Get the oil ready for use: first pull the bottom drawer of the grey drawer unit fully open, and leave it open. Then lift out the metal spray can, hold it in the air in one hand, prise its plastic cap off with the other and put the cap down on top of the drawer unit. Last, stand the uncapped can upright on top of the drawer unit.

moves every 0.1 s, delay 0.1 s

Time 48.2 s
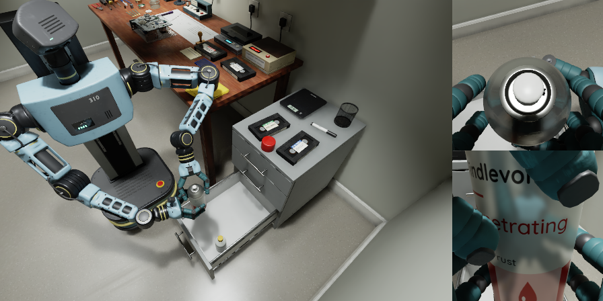C550 R471715362590513542542500409054t519466630i519536631m481537631r481464631e353684363 L470698362521577440405500468066t518541631i519459631m481459631r481541631e480636465

Lt500489500i500511500m500511500r500489500
Lt500490499i500516498m500517498r500484498
Lt500475493i500539487m500539487r500463487
Lt500462484i500556470m500556470r500446471
Lt500461483i500556468m500556468r500446469
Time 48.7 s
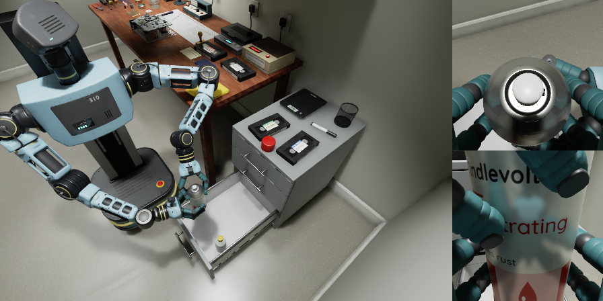C550 R471715362590513542542500409054t519466630i519536631m481537631r481464631e353684363 L470698362521577440405500468054t519534631i519465631m481465631r481534631e480636466

Lt500463484r500447470
L499499500t500463485i500556468
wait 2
Rt500519496i500468491m500467491r500531491
Rt500499500i500499500m500499500r500500501
Rt500498500i500502500m500502500r500498500
Rt500496500i500504500m500504500r500496500 L499499500
Rt500490500i500509500m500509500r500490500
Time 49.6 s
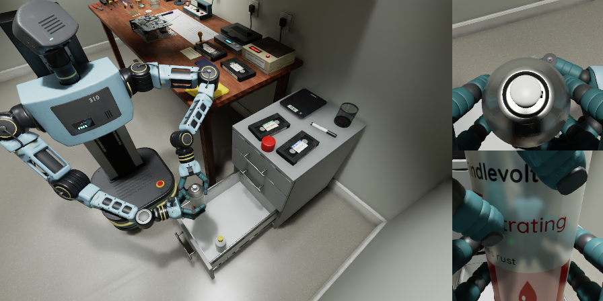C550 R471715361590514542542499409059t519463630i519539631m481539631r481463631e353684363 L470698362521578440405500468052t519533630i519465631m481465631r481533631e480636465

Rt500482500i500517500m500517500r500484500
Rt500486501i500513500m500514500r500487500
Rt500493501i500507500m500506500r500492500
Rt500499500
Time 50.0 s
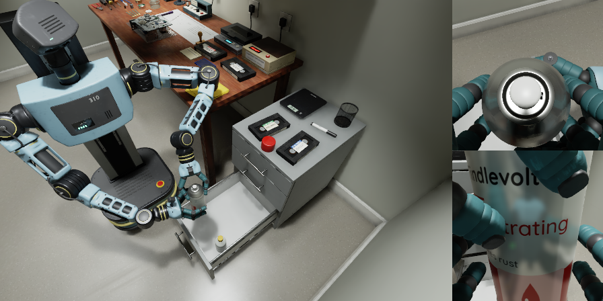C550 R471715362590513542542500409087t519448631i519551631m481552632r481450631e353684363 L470698362521577440405500468052t519533630i519465631m481465631r481533631e480636465

Rt500501500
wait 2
R495498499
R488497496
R476495490 L502497503500499500500
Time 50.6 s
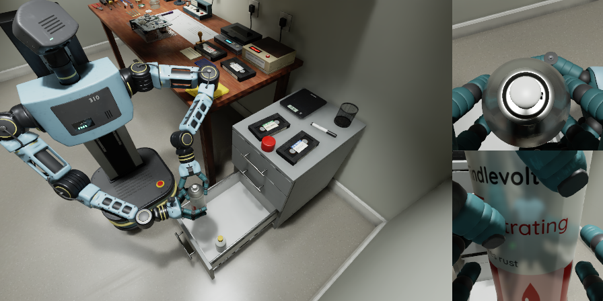C550 R471715361590513542542500409089t519448631i519553631m481553631r481448631e352684363 L470698362521577440405500468052t519533630i519465631m481465631r481533631e480636465

R461493483 L506494509500496500500
R456493481 L515488519500491500500
R460493483 L526482531500485500500
R472495489 L536477542500480500500
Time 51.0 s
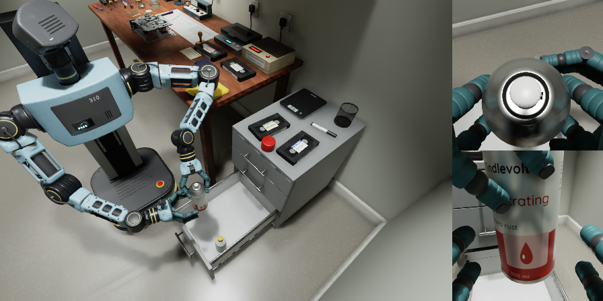C550 R461714357590514541542500409089t519448631i519553631m481553631r481447631e342688360 L472697364523577441407500464052t519533630i519465631m481465631r481533631e480636468

R484496494 L542473549500477501500
L544471552500475501500
L545471552501474501500
R499499500 L545471552501474500500
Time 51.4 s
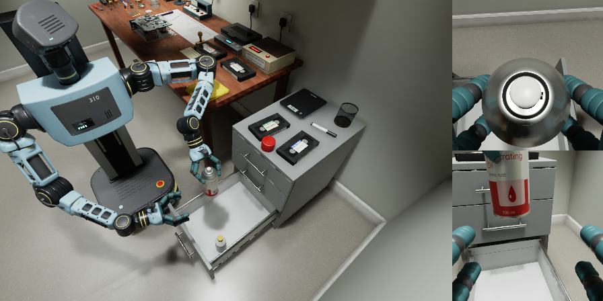C550 R455712354590514542542500409089t519448631i519553631m481553631r481447631e335690358 L485689379535577447418499443052t519533630i519465631m481465631r481533631e476633482

L545470552501474500500
L546471553501474500500
L546471553500474500500
L546471553500474500500
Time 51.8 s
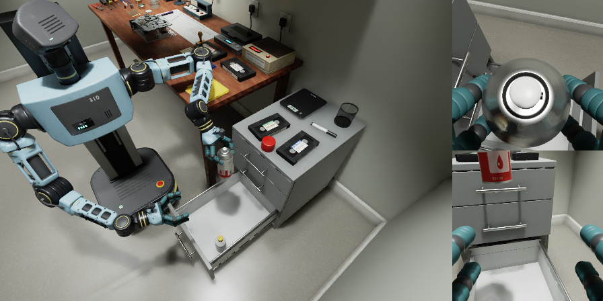C550 R454712354590513542542500409089t519448631i519553631m481553631r481447631e335690358 L500680396548578460437499422052t519533630i519465631m481465631r481533631e471630494

L545472553500474500500
L544474554501474501500e488501516
Re500499498 L544475555501473501500e490503513
L544477556501473501500
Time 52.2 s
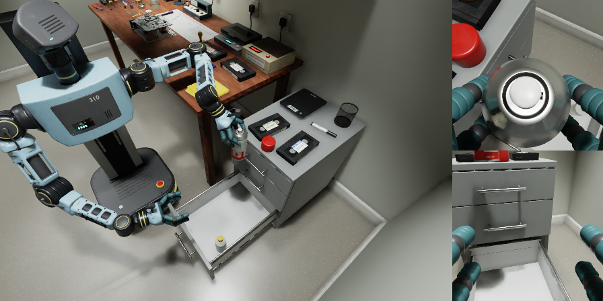C550 R454712354590513542542500409089t519448631i519553631m481553631r481447631e335690358 L515672414557579475462498408052t519533630i519465631m481465631r481533631e465628502

L543478557500474500500
L542481559501474500500
L541482560501474500500
L541484560501473500500
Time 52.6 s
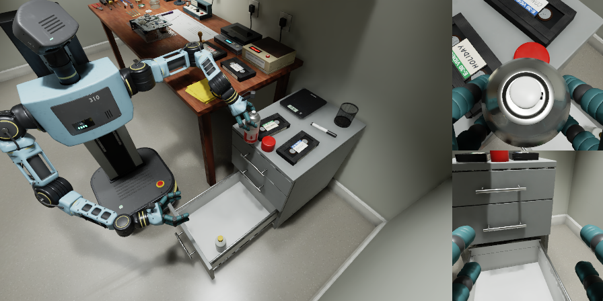C550 R455712354590513542542500409089t519448631i519553631m481553631r481447631e335690358 L529665433560580493490498401052t519533630i519465631m481465631r481533631e462629505

L540486561500473500500
L540488562500473500500
L539489564501473500500
L538491564501473500500t499464487i501556468m501556468r501447471
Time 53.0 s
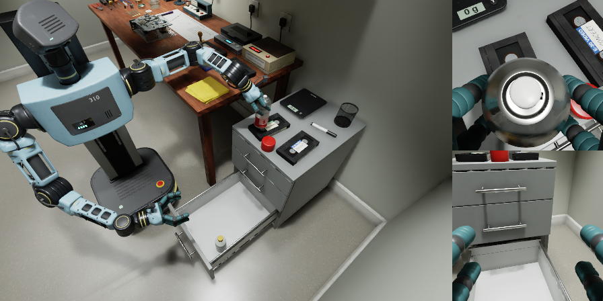C550 R455712354590513542542500409089t519448631i519553631m481553631r481447631e335690358 L542661453559580511520499402052t519533630i519465631m481465631r481533631e462629506

L538491565501473500500
L537492564501474500500
L536492563501474500500
L531493554501478500500t500464486i501556468m501556468r501447471
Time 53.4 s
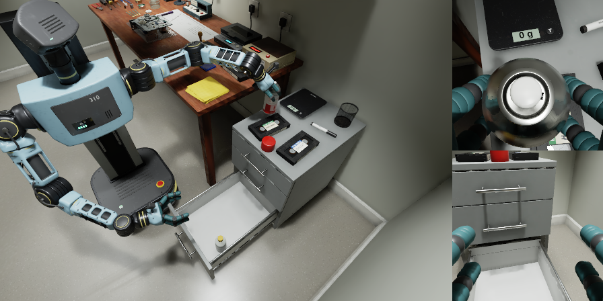C550 R455712354590513542542500409089t519448631i519553631m481553631r481447631e335690358 L555659474552581528548499412052t519533630i519465631m481465631r481533631e464628503

L524494542501483500500i501556468m501556468r501447471
L515495527501489499500i501556468m501556468r501447471
L507497514501494499500i501556468m501556468r501447471
L502497506i501556468m501556468r501447471
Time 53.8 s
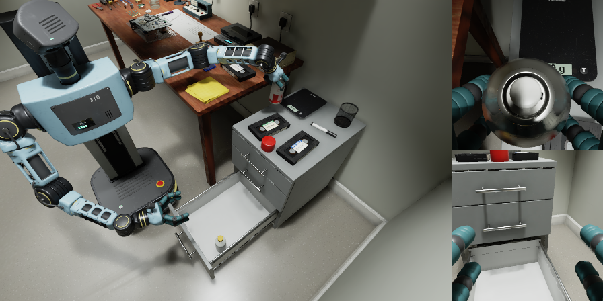C550 R455712354590514542542500409089t519448631i519553631m481553631r481447631e335690358 L564658490544581538565500424052t519533630i519465631m481465631r481533631e469627497

Li501556468m501556468r501447471
Li501556468m501556468r501447471
Li501556468m501556468r501447471
L499500499i501556468m501556468r501447471
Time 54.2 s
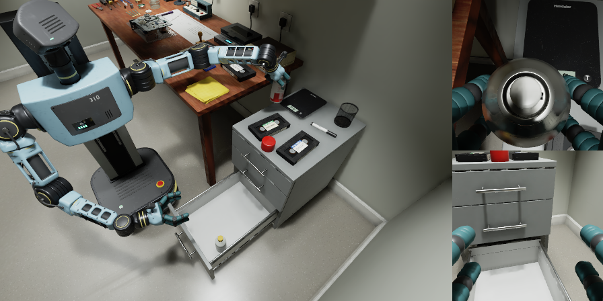C550 R454712354590513542542500409089t519448631i519553631m481553631r481447631e335690358 L564657491544581540567500426052t519533630i519465631m481465631r481533631e469627496

L499507499i501556468m501556468r501447471
L499516499i501556468m501556468r501447471
L499530500i501556468m501556468r501447471
L499541499i501556468m501556468r501447471
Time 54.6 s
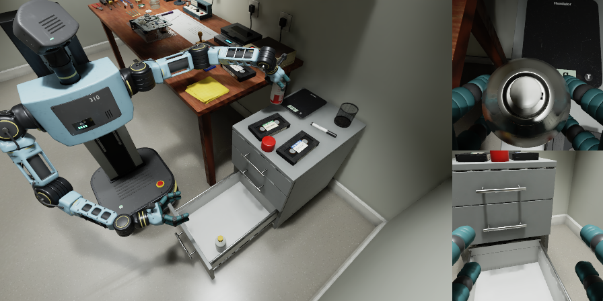C550 R454712354590513542542500409089t519448631i519553631m481553631r481447631e335690358 L565661491544580540567500426052t519533630i519465631m481465631r481533631e469628496

L499541499i501556468m501556468r501447471
L498533499i501556468m501556468r501447471
L498521500i501556468m501556468r501447471
L498512500t499472492i501546480m501546480r501457482
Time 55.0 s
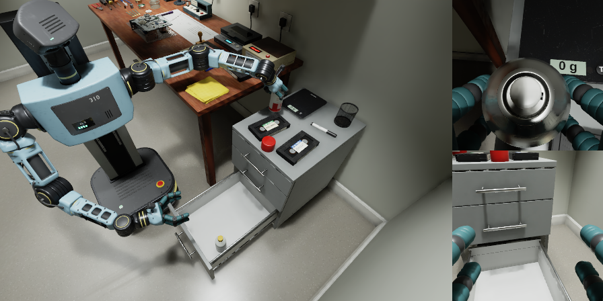C550 R455712354590513542542500409089t519448631i519553631m481553631r481447631e335690358 L565674491544580540567500426052t519533630i519465631m481465631r481533631e469629497

Lt500490499i501517497m501517497r501484497
Lt500501500i500499500m500499500r500501500
Lt500503500i500497500m500497500r500503500
Lt500505500i500495500m500495500r500505500
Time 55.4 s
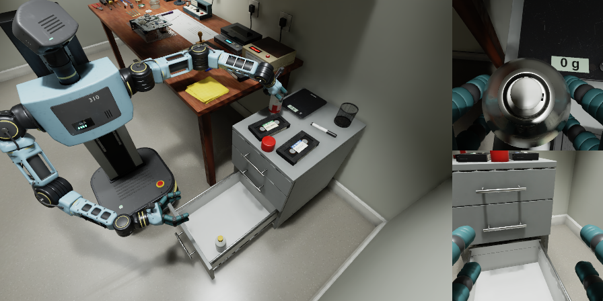C550 R454712354590513542542500409089t519448631i519553631m481553631r481447631e335690358 L565676491544580540567500426056t519535630i519463631m481463631r481535631e469629497

Lt500517500i500484500m500484500r500518500
Lt500517500i500484499m500483499r500519499
Lt500511501i500490500m500489500r500513500
Lt500503500m500497499r500504499
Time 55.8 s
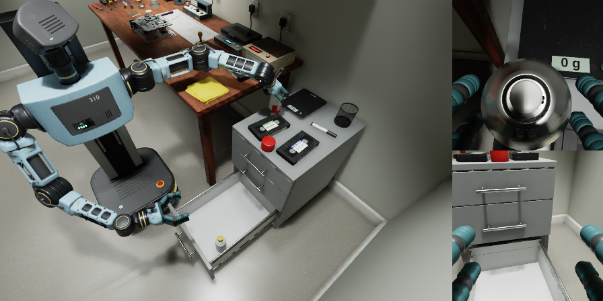C550 R455712354590513542542500409089t519448631i519553631m481553631r481447631e335690358 L565676491544580540567500426085t519551631i519450631m481450631r481550631e469629497

Lm500501500r500499500
Lr500499500
hold
L498498500t500499500i500501500r500499500
L496492498
L492483494
L485467488
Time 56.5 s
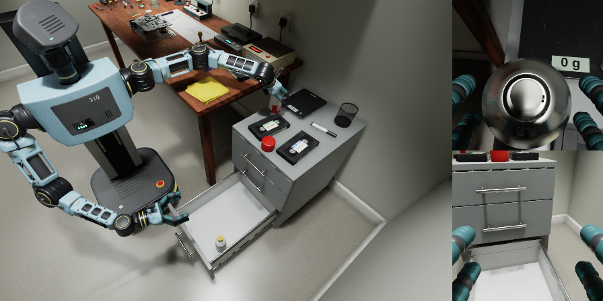C550 R454712354590513542542500409089t519448631i519553631m481553631r481447631e335690358 L564676491544580540567500426086t519551631i519449631m481449631r481551631e469629497

L478453482
L474443478
L473441478
L477451481
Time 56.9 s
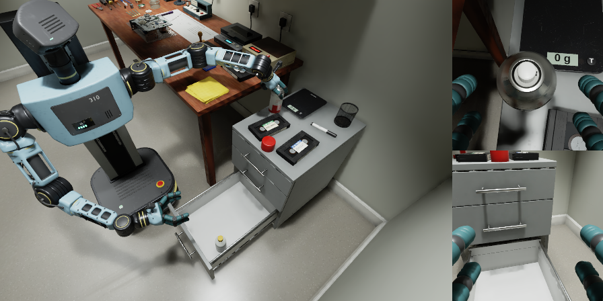C550 R454712354590513542542500409089t519448631i519553631m481553631r481447631e335690358 L559663486544580540567500425085t519551631i519449631m481449631r481551631e467628499

L482463486
L489478492
hold
hold
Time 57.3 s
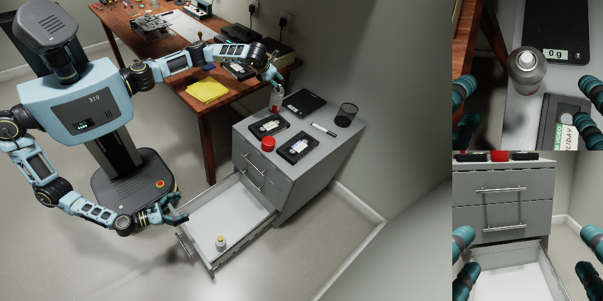C550 R454712354590513542542500409089t519448631i519553631m481553631r481447631e335690358 L553650480544580540567500425085t519551631i519449631m481449631r481551631e467627499

hold
hold
hold
hold
